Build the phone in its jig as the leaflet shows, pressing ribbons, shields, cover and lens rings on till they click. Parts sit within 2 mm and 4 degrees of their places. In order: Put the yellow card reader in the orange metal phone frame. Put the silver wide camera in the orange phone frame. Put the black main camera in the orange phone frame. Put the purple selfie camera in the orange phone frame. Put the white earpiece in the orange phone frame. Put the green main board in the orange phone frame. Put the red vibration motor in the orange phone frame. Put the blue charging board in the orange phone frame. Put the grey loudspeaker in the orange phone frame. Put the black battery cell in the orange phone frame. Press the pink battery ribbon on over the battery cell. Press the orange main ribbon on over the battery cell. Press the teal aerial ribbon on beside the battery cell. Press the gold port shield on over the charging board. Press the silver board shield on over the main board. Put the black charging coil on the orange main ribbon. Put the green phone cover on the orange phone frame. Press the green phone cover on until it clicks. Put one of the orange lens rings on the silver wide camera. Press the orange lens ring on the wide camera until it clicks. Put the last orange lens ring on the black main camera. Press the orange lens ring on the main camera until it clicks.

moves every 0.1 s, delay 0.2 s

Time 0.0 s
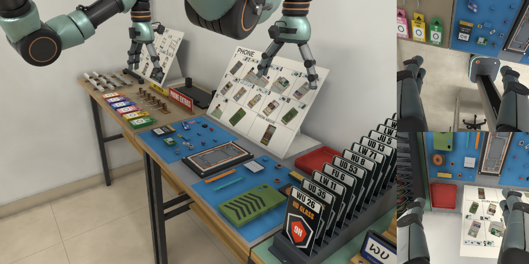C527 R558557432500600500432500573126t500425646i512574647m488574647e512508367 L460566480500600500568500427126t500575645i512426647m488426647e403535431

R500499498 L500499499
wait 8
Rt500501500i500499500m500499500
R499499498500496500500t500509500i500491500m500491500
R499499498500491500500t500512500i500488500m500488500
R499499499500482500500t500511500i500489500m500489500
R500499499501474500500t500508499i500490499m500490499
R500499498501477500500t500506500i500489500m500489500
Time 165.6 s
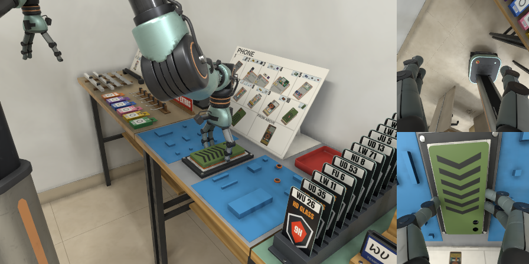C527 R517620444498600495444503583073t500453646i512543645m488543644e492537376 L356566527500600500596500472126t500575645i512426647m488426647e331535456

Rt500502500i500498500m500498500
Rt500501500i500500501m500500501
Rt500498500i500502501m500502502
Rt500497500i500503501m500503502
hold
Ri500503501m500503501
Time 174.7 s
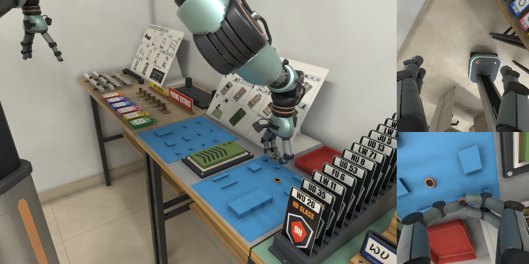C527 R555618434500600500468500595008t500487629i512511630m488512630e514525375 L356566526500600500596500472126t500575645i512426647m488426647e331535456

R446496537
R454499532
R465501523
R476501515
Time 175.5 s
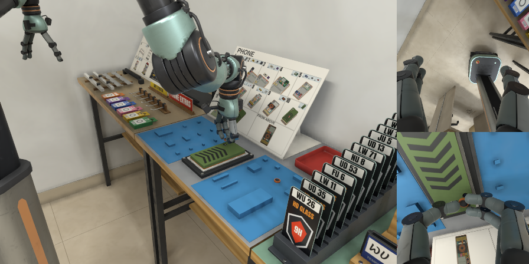C527 R524616455500600500468500595008t500487629i512511630m488512630e496537384 L356566527500600500596500472126t500575645i512426647m488426647e331535456

R499500499
hold
hold
hold
R500502499500499498500
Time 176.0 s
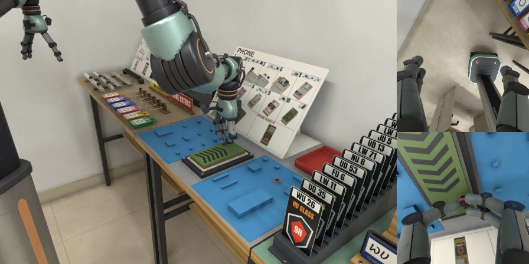C527 R524617455500600500468500595008t500487629i512511630m488512630e495537384 L356566527500600500596500472126t500575645i512426647m488426647e331535456

R499506499500499495500
R498507499500500495500
R499505499
R500503499500500498500
R500503500
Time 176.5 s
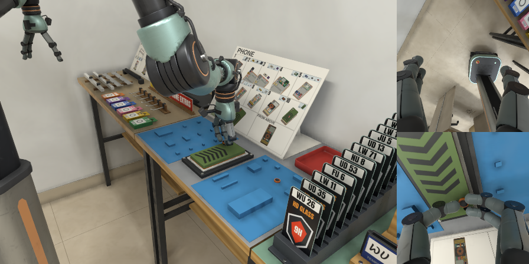C527 R523619455505600500468502595008t500487629i512511630m488512630e493538384 L356566527500600500596500472126t500575645i512426647m488426647e331535456

hold
R500500499
Ri500500501m500499499
hold
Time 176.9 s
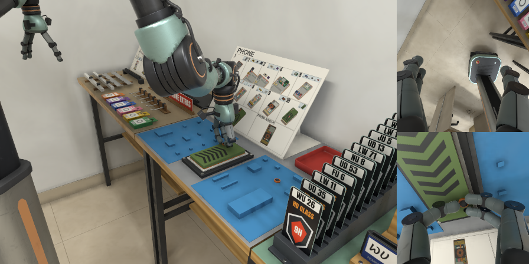C527 R524620455506600499468503595008t500487629i512511630m488512630e492538385 L356566527500600500596500472126t500575645i512426647m488426647e331535456

hold
Rt500501500i500500499
Rt500499500i500501499m500501500
Rt500497500i500502499m500502500
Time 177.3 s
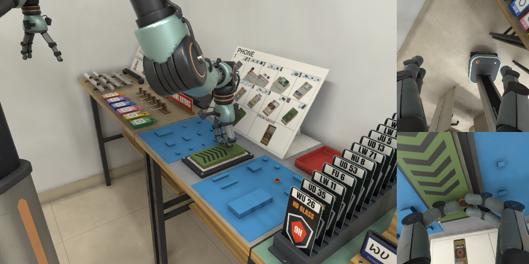C527 R524620455506600499468503595008t500487629i512511631m488512630e492538385 L356566527500600500596500472126t500575645i512426647m488426647e331535456

Ri500502500m500503500
Ri500503500
hold
R499497500
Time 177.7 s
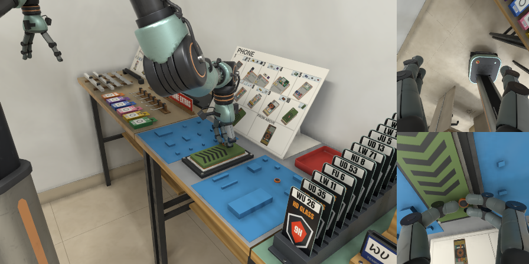C527 R524620455506600499468503595013t500484629i512513630m488514630e492538385 L356566527500600500596500472126t500575645i512426647m488426647e331535456

R499495500500500501500i500501501m500500501
R498494505500500503500
R497495510501500505500
R496498510501500504500
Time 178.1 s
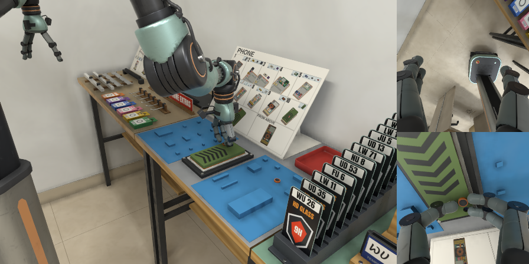C527 R523619456505600499467502595014t500484629i512515631m488515631e493538385 L356566527500600500596500472126t500575645i512426647m488426647e331535456

R497501506500500503500
R498505502
R500508499
R500509499
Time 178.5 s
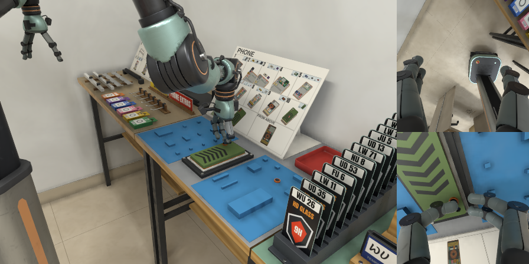C527 R522620459500600500467500595015t500484629i512515631m488515631e493538389 L356566527500600500596500472126t500575645i512426647m488426647e331535456

R500509499
R499509500t500499503
R499507500t500498505
R499501501
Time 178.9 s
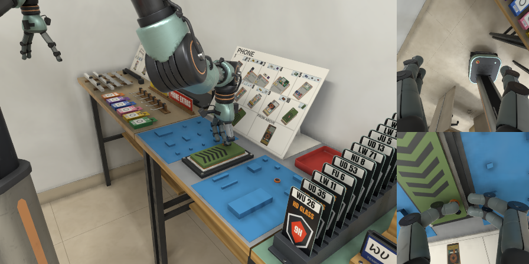C527 R522621459501600499467501594013t500485626i512515631m488515631e493538390 L355566526500600500596500472126t500575645i512426647m488426647e332534456

R499496500t500497507
R499494500
R499493499
R500494498
